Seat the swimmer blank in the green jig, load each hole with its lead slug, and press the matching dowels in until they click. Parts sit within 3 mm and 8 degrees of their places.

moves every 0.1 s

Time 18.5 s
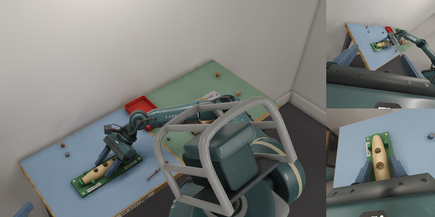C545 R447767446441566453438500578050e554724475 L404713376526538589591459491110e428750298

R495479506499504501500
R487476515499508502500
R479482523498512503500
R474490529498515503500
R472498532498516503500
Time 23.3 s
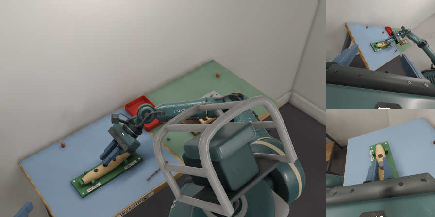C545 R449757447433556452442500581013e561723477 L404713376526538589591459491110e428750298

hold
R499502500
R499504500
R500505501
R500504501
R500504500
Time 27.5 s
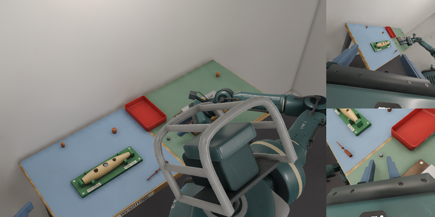C545 R514764487427567490486501599027e622714463 L404713376526538589591459491110e428750298

R482513498e487502510
R481513498
R483511498
R487510498
R491507499
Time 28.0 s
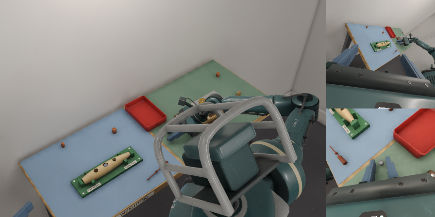C545 R505770486427567489486501599026e615716468 L404713376526538589591459491110e428750298

R494505499
hold
hold
hold
R500500500501500500474
hold
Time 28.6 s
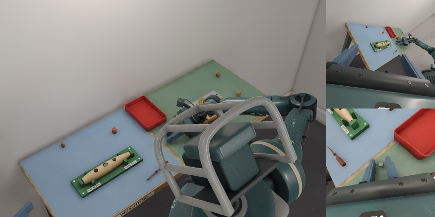C545 R504771485427568490486500599024e614717468 L404713376526538589591459491110e428750298

hold
hold
hold
hold
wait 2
R500491500
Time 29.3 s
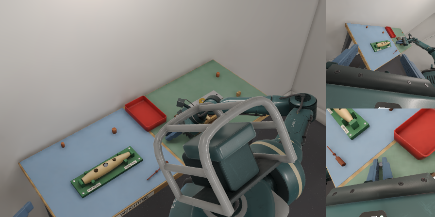C545 R504771485427568490486500599010e614717468 L404713376526538589591459491110e428750298

R497482498
R487477490500497500500
R474478482499494500500
R465480475500492500500
R461484472500491500500
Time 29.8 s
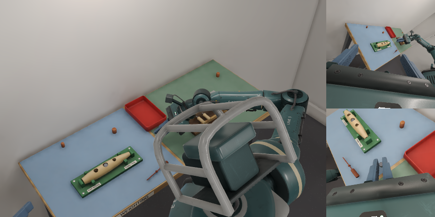C545 R492759477428568483478500597010e607715472 L404713376526538589591459491110e428750298

R459487470500491500500
R458491470500491500500e458498513
R457493469500491500500
R457495469500491500500
R458497470500491501500
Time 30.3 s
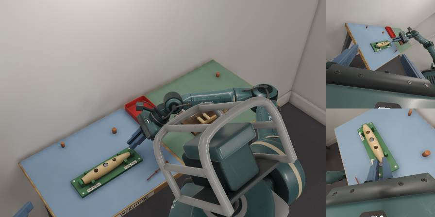C545 R469755461432568471461500592010e584715478 L404713376526538589591459491110e428750298

R458498469500491501500
R458499469500491500500
R458499470500491500500
R461499472500491500500
R467500475500493500500e462499491
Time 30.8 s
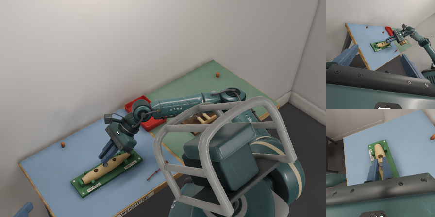C545 R447755445438568460446501584010e557717477 L404713376526538589591459491110e428750298

R477504483500495501500
R486508491
R494507496500499500500
R499503499
hold
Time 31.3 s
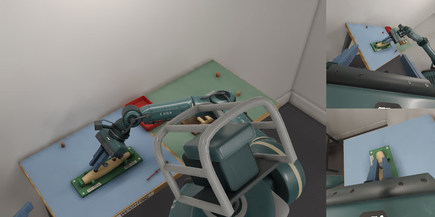C545 R442757442440568458443500582010e549718474 L404713376526538589591459491110e428750298

hold
R500502500
R500504500
R500505500
R500504500
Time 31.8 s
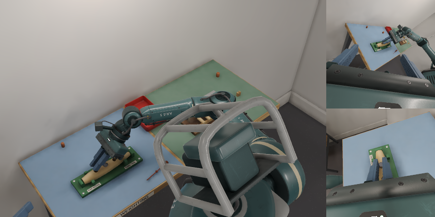C545 R442759442440568458443500582010e549719474 L404713376526538589591459491110e428750298

R500505500
R500505500
R500505500
R500503500
hold
